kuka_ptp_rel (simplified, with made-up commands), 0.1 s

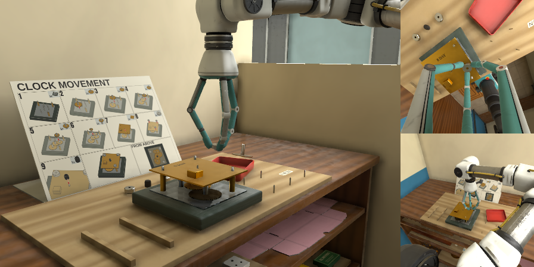R joints 117 33 -101 114 106 -84 -128, 545 -57 134, 0 0 -100, -89 -45 0, 20, tips 0 -17 199, 14 8 200, -14 8 200. Torso joints 256. Base. Camera 31 577 320, 65 -73 -20, -75 -67 0

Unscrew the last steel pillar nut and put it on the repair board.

PTP_REL {A1 -0.32, A2 -0.94, A3 -0.79, A4 -4.63, A5 0.59, A6 0.03, A7 5.51}
GRIP(4.8)
